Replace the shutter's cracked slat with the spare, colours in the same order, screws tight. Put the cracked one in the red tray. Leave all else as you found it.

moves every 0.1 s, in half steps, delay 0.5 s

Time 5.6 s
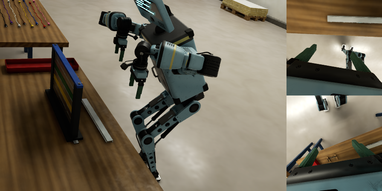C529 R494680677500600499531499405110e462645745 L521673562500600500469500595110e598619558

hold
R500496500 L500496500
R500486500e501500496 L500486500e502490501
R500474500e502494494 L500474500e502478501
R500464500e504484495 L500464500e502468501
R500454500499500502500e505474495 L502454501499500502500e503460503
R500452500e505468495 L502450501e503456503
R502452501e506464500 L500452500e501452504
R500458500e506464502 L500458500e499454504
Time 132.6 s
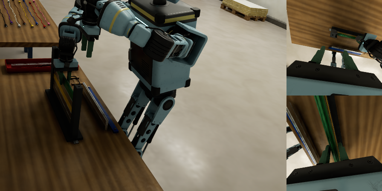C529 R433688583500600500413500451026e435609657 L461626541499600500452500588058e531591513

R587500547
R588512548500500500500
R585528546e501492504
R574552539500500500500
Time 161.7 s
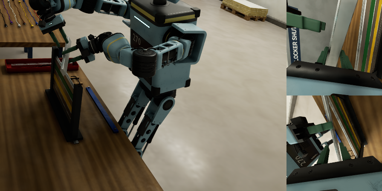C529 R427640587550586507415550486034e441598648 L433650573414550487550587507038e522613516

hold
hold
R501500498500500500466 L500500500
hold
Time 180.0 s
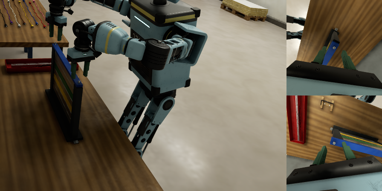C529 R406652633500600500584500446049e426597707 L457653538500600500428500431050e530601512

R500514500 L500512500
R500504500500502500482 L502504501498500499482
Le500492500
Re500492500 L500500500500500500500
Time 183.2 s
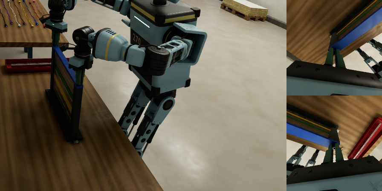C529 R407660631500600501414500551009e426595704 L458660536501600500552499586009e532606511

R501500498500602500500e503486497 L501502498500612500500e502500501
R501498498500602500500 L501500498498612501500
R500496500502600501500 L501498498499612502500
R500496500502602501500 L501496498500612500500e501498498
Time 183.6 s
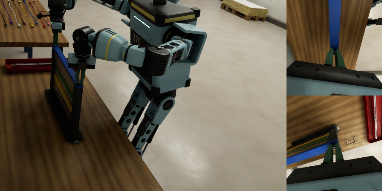C529 R407659631500600500465500594009e426593704 L459660536500600500596500528009e532606511

R498494499500602500500 L500494500500612500500
R500496500500602500500e505484497 L500494500499612502500
R500498500500602500500 L500494500499612502500
R500498500500572500500 L500494500499578502500
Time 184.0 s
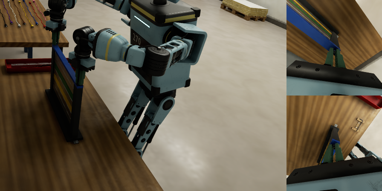C529 R407659630500600499541500591009e427590704 L459660536500600500584500446009e532606511

R502504501 L500494500500532500500
R502500501500506500500
R502500501
hold
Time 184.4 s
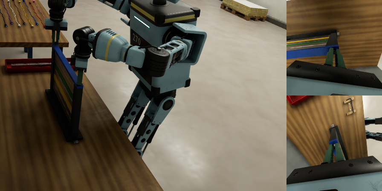C529 R407658630500600500596500527009e428588703 L459660536500600500503500400009e532607511

R500502500
hold
hold
hold
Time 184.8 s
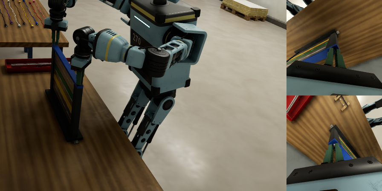C529 R407658630500600500600500505009e428587703 L459660536500600500478500402009e532607511

hold
L500500500
hold
R500502500
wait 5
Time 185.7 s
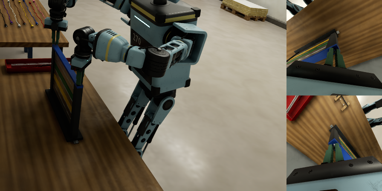C529 R407658630500600500600500505009e428587703 L459660536500600500479500402009e532607511

R500502500500500500510 L500498500500500500510
R500502500500492500500 L500494500500492500500
R500502500500454500500 L500496500500454500500
R500500500500412500500 L500498500500412500500
R499500502500394500500 L500500500500394500500e500496500
R499500502500392500500 L500500500500390500500
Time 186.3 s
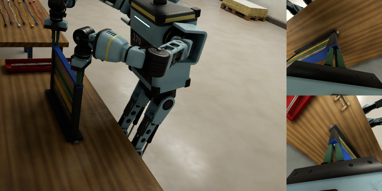C529 R407659630500600500600500505009e428587703 L459660536500600500479500402009e532607511

R500500500498390499500 L500500500500390500500
R500500500498390499500e499506502 L500500500501390498500e499498502
R500500500500390500500 L500500500501390498500
R500498500500392500500 L500500500500392500500
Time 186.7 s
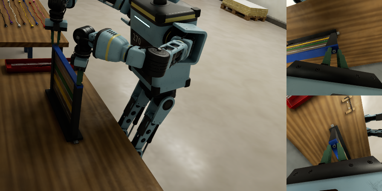C529 R407659630500600500596500529019e427589703 L459659536500600500503500400019e532607511

R500502500500390500500 L502502501500390500500e501498498
R499500502498390499500 L500498500500388500500
R502500501498390499500e499506502 L500498500502388501500
R500498500500392500500 L500500500502390501500
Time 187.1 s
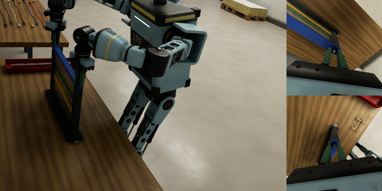C529 R407659630501600500532500595019e427591704 L459659536500600500583499444019e532607511

R500500500500392500500 L501500498500392500500e500494500
R500504500500390500500 L500502500501390498500
R500500500498390499500 L499498502500390500500
R500498500498390499500e499502502 L500498500500390500500e500496500
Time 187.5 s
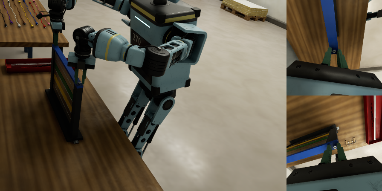C529 R407659630501600500452500588019e426594704 L459659536501600500597500525019e532606511

R500500500500390500500 L500500500502390501500
R500498500500390500500 L500500500502390501500
R500500500500390500500 L500500500501390498500e500496500
R500500500498392499500 L500500500501390498500
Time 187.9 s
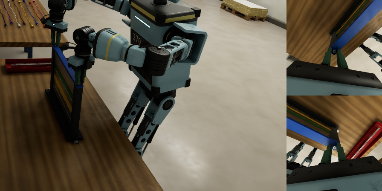C529 R407659630500600501403500523019e426596704 L459659536501600500547500589019e532606511

R500500500499392498500e500502500 L498498499500390500500
R499500502500390500500 L500500500500390500500
R500500500500390500500 L500500500500390500500e502494501
R500502500500390500500 L500502500502390501500
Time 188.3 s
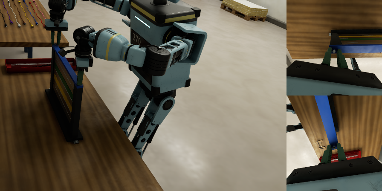C529 R407659630499600500418500443019e426597705 L459659536500600501465499594019e532606511

R498500499498392499500 L500500500502390501500
R500500500500390500500 L500500500500390500500e500496500
R500500500500390500500 L500500500500390500500
R500498500500398500500e500500500 L500500500500398500500
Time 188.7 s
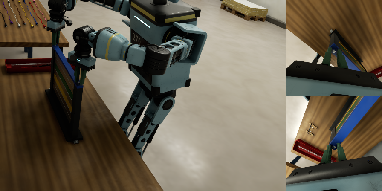C529 R407659630499600500488500401019e426598705 L458659536500600500407500536019e532605511

R500500500500438500500 L500500500500436500500
R501500498500478500500
hold
R500500500500500500481 L500500500500500500482
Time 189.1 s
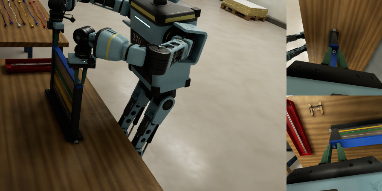C529 R407659631500600500565500424019e426600705 L458659536500600500411500455019e532605511

hold
hold
hold
R502500501500508500500 L500500500500508500500
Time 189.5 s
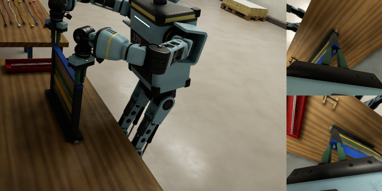C529 R407659630500600500593500464019e426600705 L458659536500600500443499418019e532604511

R502502501500548500500 L500500500500548500500
R500502500500588500500 L500500500500590500500e500498500
R502504501500606500500 L500500500500606500500
R502504501500612500500e501492498 L500500500500608500500
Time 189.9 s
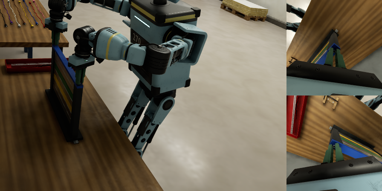C529 R407659630500600500593500464009e425600705 L458659536500600500443499418009e532604511

R502504501501610498500 L500500500500610500500
R502504499501610498500 L500500500500612500500e500500500
R502504499500612500500 L500500500500612500500
R502504499500612500500 L500500500499610502500
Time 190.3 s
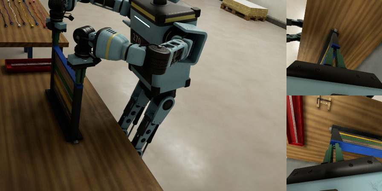C529 R407659630499600500582500442009e426600705 L458659536500600500424500435009e532604511

R503502497500610500500e501492498 L500500500499610502500e500500500
R503502497500610500500 L500500500500610500500
R501502496500610500500 L500500500500610500500
R501502496500612500500e501492498 L500500500500612500500
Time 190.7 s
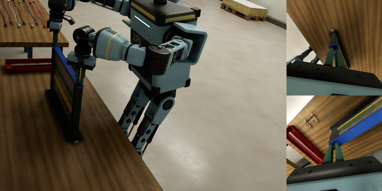C529 R407659631499600500501500400009e426599705 L459659536500600500403500523009e532605511

R501502496500612500500 L500500500500612500500e499498502
R501502496499610502500 L500500500500612500500
R499502496499610502500 L500500500500610500500
R499502496499612502500 L500500500500610500500e498500499
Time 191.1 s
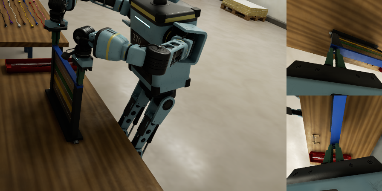C529 R407659631499600501434500425009e426597705 L459659536500600500443500582009e532605511

R499502496499612502500 L500500500500610500500
R499502496499610502500e501490498 L500500500499612502500
R499502496499610502500 L500500500499612502500
R497502495499612502500 L500500500500610500500e500498500
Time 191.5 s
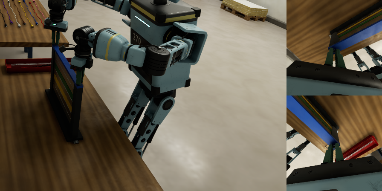C529 R407659631500600501401500511009e426595704 L459659536500600500535500594009e532606511

R497502495499612502500 L500500500498610499500
R497502497499610502500 L500500500500610500500
R497500497500610500500e503486497 L500500500500610500500e502498501
R499496498500612500500 L500500500500612500500
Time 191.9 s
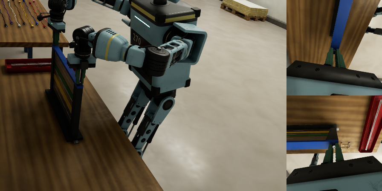C529 R407659631500600501442499582009e426594704 L459659536500600500593500537009e532607511

R499494498499610502500 L500500500500610500500
R499490498499610502500 L500500500500610500500
R499490498500610500500 L500500500499610502500e502498499
R499490498500602500500 L501500498499602502500
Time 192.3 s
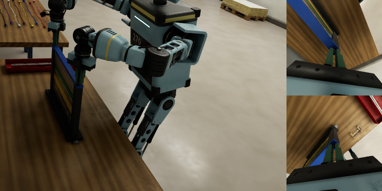C529 R407659631500600500522499597009e427592704 L458659536500600500589500455009e532607511

R499490498499564502500 L501500498500564500500
R501492498499522502500 L501500498500522500500
R500492500500504500500
R500494500
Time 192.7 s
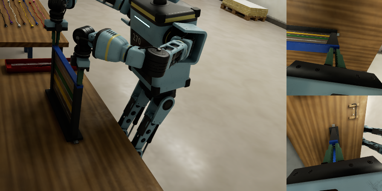C529 R407660631500600500588500547009e427590703 L458659536500600500525500403009e532608511

R500496500500500500510 L500500500500500500510
R500498500
R501506502502492499500 L500502500500492500500
R501510502502454499500e499502496 L500504500500452500500
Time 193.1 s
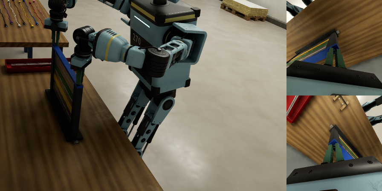C529 R407659631500600499600500500009e428588703 L458659536500600500476500403009e532607511

R500504500500412500500 L500500500500412500500
R500500500500392500500 L501498498500394500500e500494500
R502502501500388500500 L502500501501390498500
R500500500498388499500 L500500500501388498500
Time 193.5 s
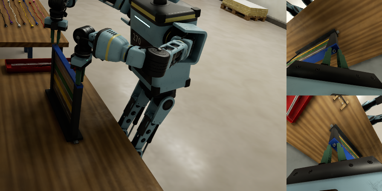C529 R407658630499600499600501500018e428588703 L458659536499600500476500403019e532607511

R499500502500390500500 L500500500500388500500e500496500
R499500502500390500500 L500500500500388500500
R500500500500388500500e500504500 L500498500500388500500
R500500500498390499500 L500500500500390500500
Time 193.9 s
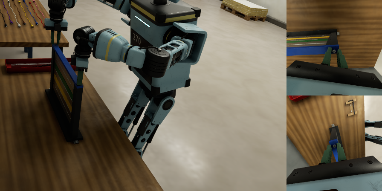C529 R407659630500600500585500553018e427589703 L459659536500600500531500405019e532607511

R501500498498388499500 L500500500502390501500
R500502500500388500500 L500502500502388501500e501496498
R500500500500388500500 L500500500500388500500
R499500502500390500500e499504502 L500498500501390498500
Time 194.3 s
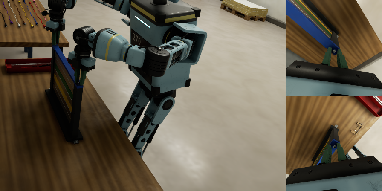C529 R407659630500600500527500596018e427592704 L459659536500600499587500451019e532607511

R500498500498390499500 L500498500502390499500
R500498500498388499500 L500500500500390500500
R500502500500390500500 L500502500500390500500e500496500
R500500500500390500500 L499498502500388500500
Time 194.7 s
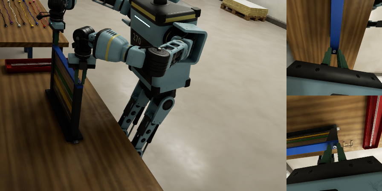C529 R407659630500600500437500578018e426594704 L459660536500600500591500542019e532606511

R500500500500388500500e500502500 L500498500500388500500
R500500500498390499500 L500500500502390501500
R500500500498390499500 L500500500502390501500e502496499
R500500500500388500500 L500500500501388498500
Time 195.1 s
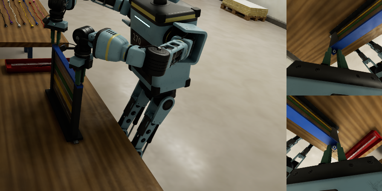C529 R407659631500600500400500504018e426596705 L459659536500600500529500596019e532606511

R500500500500388500500 L500500500500390500500
R500500500500390500500e500502500 L500500500500390500500e502496499
R500500500500390500500 L500500500502390501500
R500500500500388500500 L500498500502390501500
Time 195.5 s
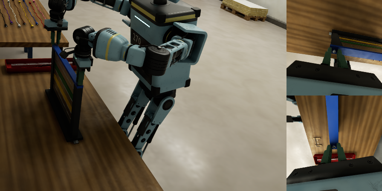C529 R407659630499600500430499428018e426597705 L458659536500600500447500585019e532606511

R500500500501390498500 L500500500500390500500e500496500
R500500500501390498500 L500500500500388500500
R500500500498398499500e500500500 L500500500500398500500
R500500500498436499500 L500500500500436500500
